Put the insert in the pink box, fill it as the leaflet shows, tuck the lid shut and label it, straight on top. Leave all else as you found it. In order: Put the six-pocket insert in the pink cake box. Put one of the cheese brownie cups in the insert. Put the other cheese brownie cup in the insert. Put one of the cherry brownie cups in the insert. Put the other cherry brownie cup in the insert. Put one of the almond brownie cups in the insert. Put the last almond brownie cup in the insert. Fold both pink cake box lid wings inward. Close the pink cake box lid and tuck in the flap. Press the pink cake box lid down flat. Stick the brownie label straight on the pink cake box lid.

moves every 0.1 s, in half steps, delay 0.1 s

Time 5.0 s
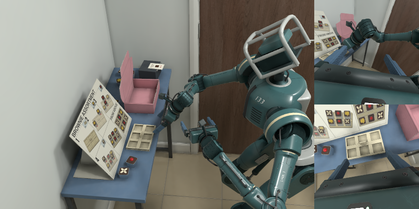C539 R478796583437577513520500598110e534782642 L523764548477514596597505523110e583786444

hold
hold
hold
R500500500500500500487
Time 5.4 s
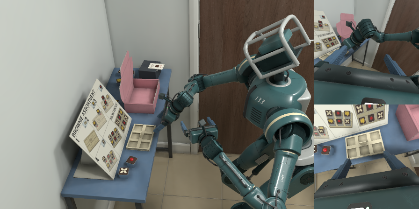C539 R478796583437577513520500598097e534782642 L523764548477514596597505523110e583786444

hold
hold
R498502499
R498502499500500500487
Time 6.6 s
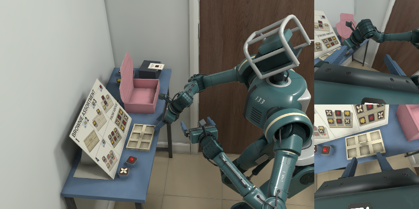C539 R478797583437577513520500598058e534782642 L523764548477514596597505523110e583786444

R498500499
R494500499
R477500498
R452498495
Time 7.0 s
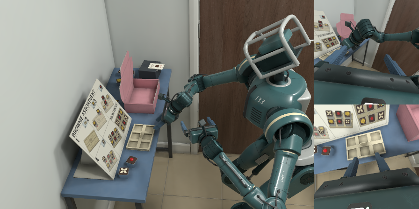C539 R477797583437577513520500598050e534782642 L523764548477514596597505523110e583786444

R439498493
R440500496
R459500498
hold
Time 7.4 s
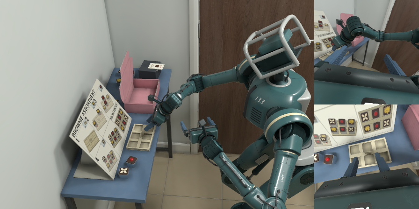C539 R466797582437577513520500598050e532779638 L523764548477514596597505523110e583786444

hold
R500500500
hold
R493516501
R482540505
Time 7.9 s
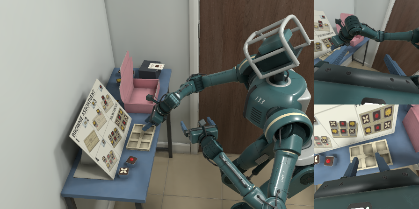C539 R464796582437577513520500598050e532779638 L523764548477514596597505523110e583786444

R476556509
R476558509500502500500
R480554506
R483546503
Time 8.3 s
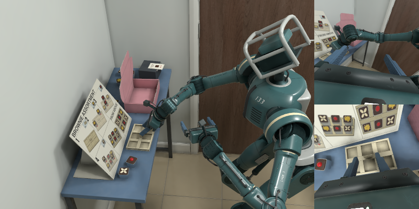C539 R459807584437577513520500598050e533782638 L523764548477514596597505523110e583786444

R490532502
R495514502
hold
R500500500500500500497
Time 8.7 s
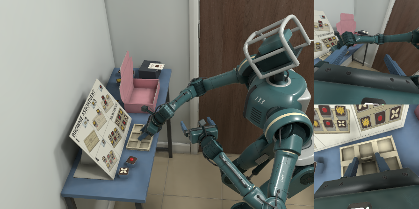C539 R456814584437577513521500598050e534785637 L523764548477514596597505523110e583786444

hold
R500500500500500500497
hold
R500500500500500500497
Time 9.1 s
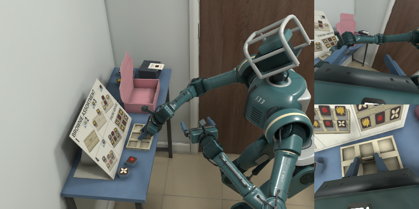C539 R456814584437577513521500598044e534785637 L523764548477514596597505523110e583786444

hold
R500500500500500500497
hold
R500500500500500500497
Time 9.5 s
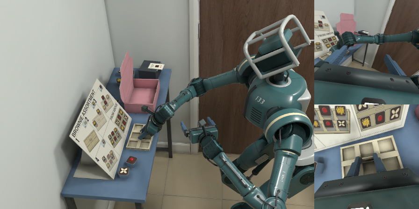C539 R456814584437577513521500598038e534785637 L523764548477514596597505523110e583786444

hold
R500500500500500500497
hold
R500500500500500500497
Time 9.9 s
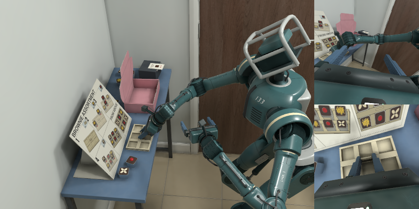C539 R456814584437577513521500598032e534785637 L523764548477514596597505523110e583786444

hold
R500500500500500500497
hold
R500500500500500500497
R500500500500500500497
R500500500500500500497
R500500500500500500497
hold
R500500500500500500497
R500484509
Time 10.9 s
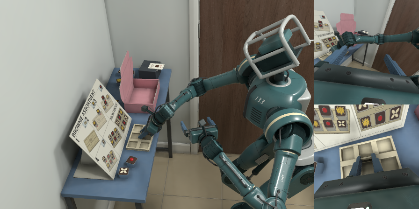C539 R456814584437577513521500598029e534785637 L523764548477514596597505523110e583786444

R504458524
R504438542500498500500
R504432557
R504434571
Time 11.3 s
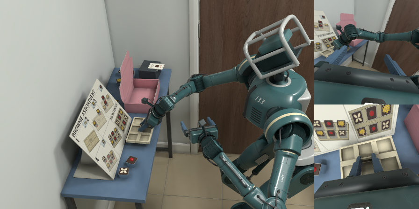C539 R457806589437576513520500598029e534782642 L523764548477514596597505523110e583786444

R503440579500498500500e514482555
R504452586
R502464589503498499500
R500472593
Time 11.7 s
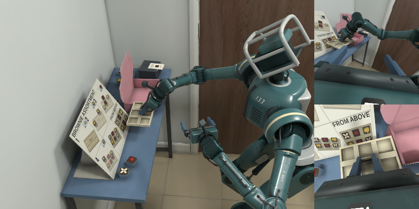C539 R458792608437576512518500598029e537778654 L523764548477514596597505523110e583785444

R500480598
R502490598
R500494598498498499500
R499500597
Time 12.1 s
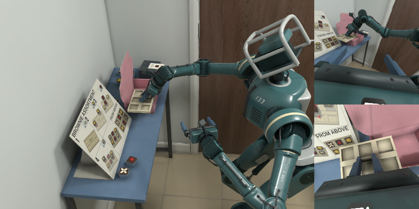C539 R459788629437577512518500598029e544775668 L523764548477514596597505523110e583786444

R498508598
R499514597501498498500
R497518596
R496522582500498500500
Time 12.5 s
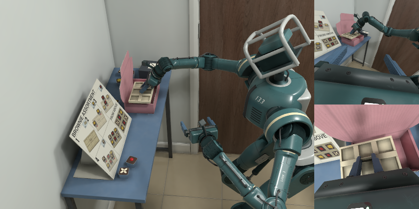C539 R459790651437577510516500599029e554773679 L523764548477514596597505523110e583786444

R495520562
R495514538500498500500
hold
hold
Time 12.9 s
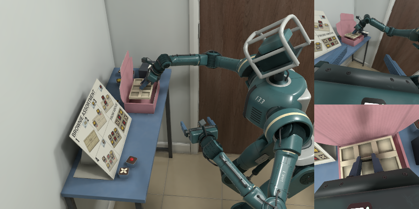C539 R458794662437577509515501599029e560773684 L523764548477514596597505523110e583785444

hold
hold
R501520503500502500500
R500542504
R500554504500502500500
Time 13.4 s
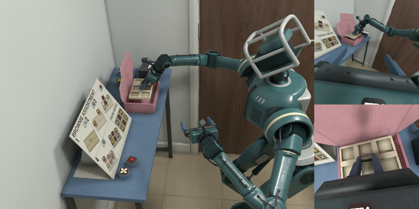C539 R458795662436577509515500599029e560773684 L523764548477514596597505523110e583785444

R500552504
R502548501
R501544498
R500536500
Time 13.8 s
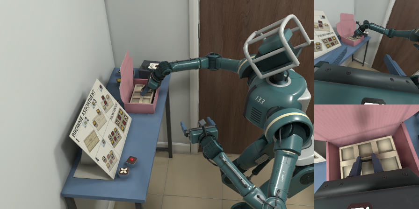C539 R458806663437577510516500599029e562776684 L523764548477514596597505523110e583785444

R500526500500500500529
R500514500
hold
hold
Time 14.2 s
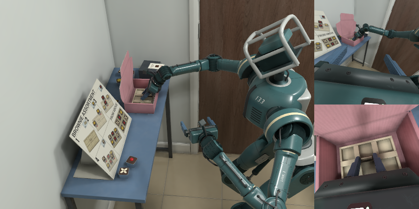C539 R458812663437577510516500599042e562778684 L523764548477514596597505523110e583785444

hold
hold
hold
hold
R500478500
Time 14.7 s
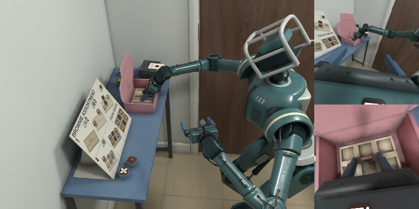C539 R458812663437577510516500599058e562778684 L523764548477514596597505523110e583785444

R502456496
R508444477
R519448456
R524444436
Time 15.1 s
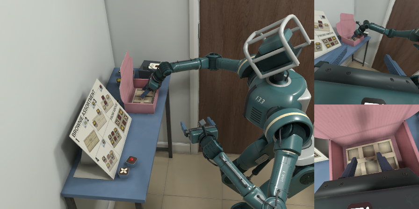C539 R459804661437577510516500599058e562776684 L523764548477514596597505523110e583785444

R525440423
R524442416
R525446414
R524448412
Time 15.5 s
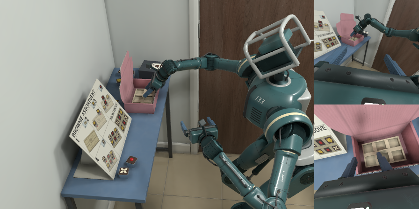C539 R464792645437577510516500599058e556774681 L523764548477514596597505523110e583786444

R523448409499500502500
R523452409
R523452409
R522452411
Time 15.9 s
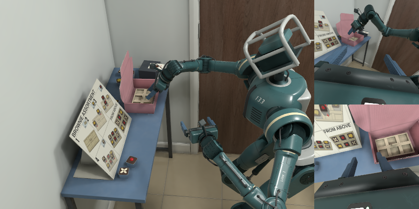C539 R469781626436576510516500599058e547773672 L523764548477514596597505523110e583786444

R522452415500502500500
R520458430e463472452
R515466450500500500500e475466468
R508482475e487474485
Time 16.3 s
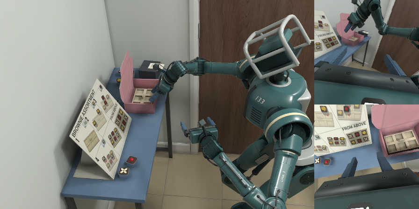C539 R474771608436577511517500599058e537768660 L523764548477514596597505523110e583786444

R502494492
hold
hold
hold
R500496500e500496500 L500494500e500494500
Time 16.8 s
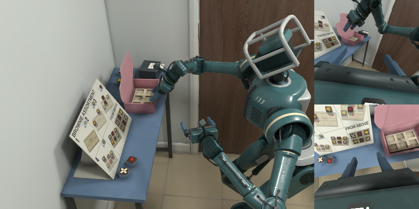C539 R475769604437577510516500599058e535764658 L523764548477514596597506523110e583786444

R500486500e500484500 L500484500e500484500
R500474500e500472500 L500474500e500472500
R500462500e500464500 L500464500e500464500
R500454500e498458499 L500456500e498458499
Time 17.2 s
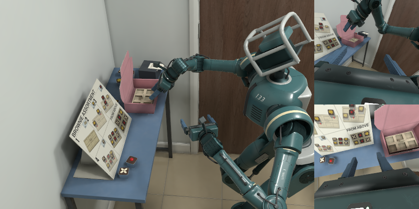C539 R475764604437577510516500599058e535761658 L523759548477514596597505523110e583782444

R500452500e499456497 L500452500e497458501
R500454500e498456499 L500454500e497458501
R500458500e500458500 L500458500e500458500
R500460500e500460500 L500460500e500458500
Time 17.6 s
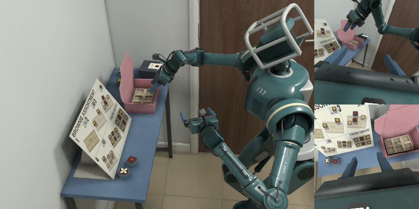C539 R475754604437577510516500599058e535752658 L523749548477514596597505523110e582773444

R500458500e500460500 L500458500e500458500
R500458500e500458500 L500458500e500458500
R500458500e500458500 L500456500e500458500
R499460502e500460500 L500460500e500460500
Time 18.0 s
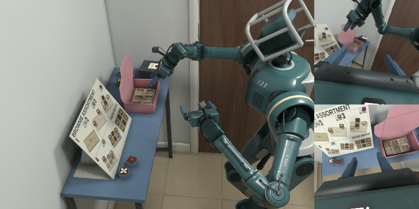C539 R475745604437577510516500599058e535743657 L523740548477514596597505523110e582764444

R500462500e500462500 L500462500e500462500
R500462500e500462500 L500462500e500462500
R500462500e500460500 L500462500e500462500
R500464500e500462500 L500464500e502462501
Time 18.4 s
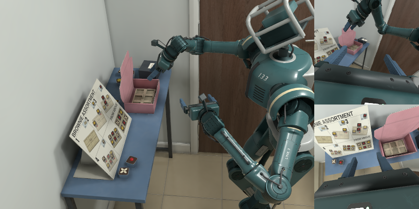C539 R475738604437577510516500599058e535734658 L523732548477514596597505523110e582755444

R500462500e500460500 L500462500e502460501
R500456500e500456500 L500456500e500456500
R500456500e500456500 L500458500e500458500
R500458500e500458500 L500458500e500458500
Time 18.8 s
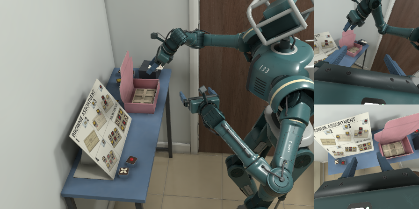C539 R475727604437577510516500599058e535725658 L523722548477514596597505523110e582746444

R500460500e500460500 L500458500e500458500
R500464500e502462501 L500464500e503460499
R500474500e503468504 L500474500e504468500
R500486500 L500486500e504482500
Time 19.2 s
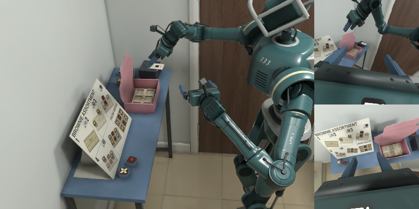C539 R475719604437577510516500599058e535716658 L523714548477514596597506523110e582737444

R500496500
hold
hold
hold
hold
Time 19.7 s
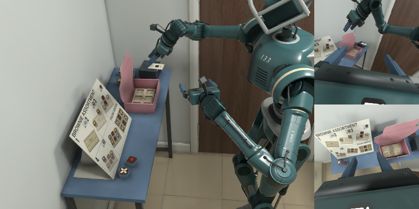C539 R475718604437577510516500599058e535714658 L523713548477514596597505523110e583735444

L500500500 B502499499
B509497495
B519493488
B529489481
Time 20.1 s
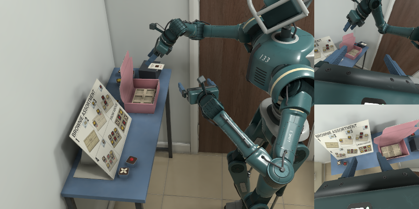C539 R474718605436576511517500599058e534714659 L522713548477514596597506522110e581735445

B538485475
B546482470
B553480466
B558478463
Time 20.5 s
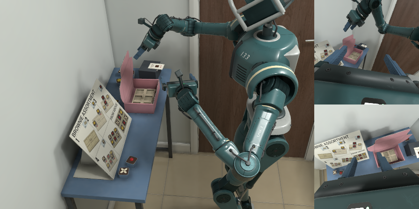C539 R459718624438577516525500597058e525714670 L501713563486514598599506514110e556735453

B561476461
B562475460
B561475461
B559477462
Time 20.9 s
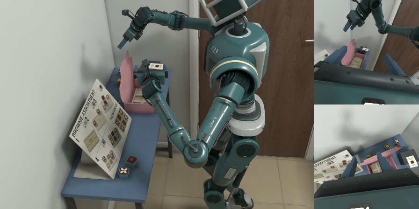C539 R439718652440577523536500593058e511714689 L474713587497514599600505502110e517735470

B555478464
B549481468
B542484473
B533487479
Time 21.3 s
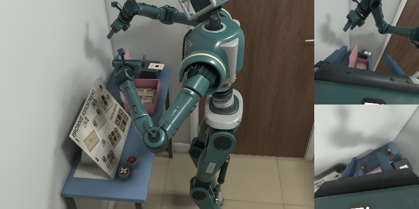C539 R425719678443577529546500589058e501714709 L453713610508514599599505491110e482735490

B524491485
B514495491
hold
hold
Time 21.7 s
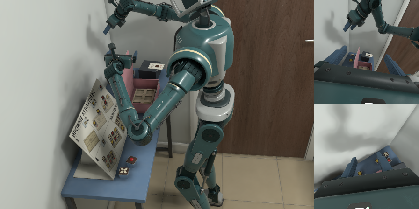C539 R421719689444577531549500587058e496714718 L446713619512514598599505488110e467735501

hold
hold
hold
L496502505497500501487
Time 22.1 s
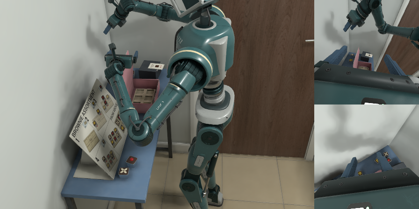C539 R421718688444577532549500587058e497714718 L447713619512514598599505488110e467735501

L492504507496500500473
L491504509496500500500
L491504509496500500472
L491504509496500500500
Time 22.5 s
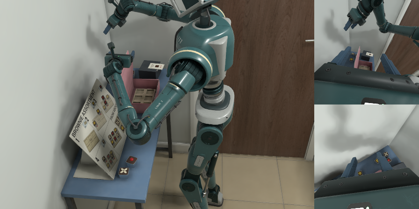C539 R421718688444577532549500587058e497714718 L445714620512517598599505487084e466735502

L491506509495500502484
L486508511493500501500
L482512516488500501500
L468522529481500502500
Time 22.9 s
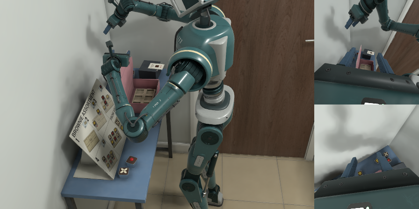C539 R421718688444577532549500587058e497714718 L442715623512521597599505487064e463734505

L453536540474502503500
L446548545467502504500
L444554544464502505500
L447558541463502507500
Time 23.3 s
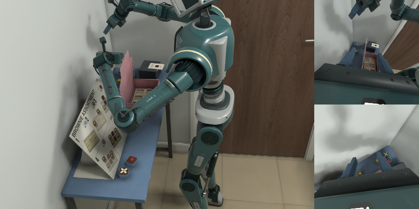C539 R421718688444577532549500587058e496714718 L432724631512541590599505484064e454731516

L451562539462504506500
L456566537462504506500
L459568536463504507500
L465572532463504507500
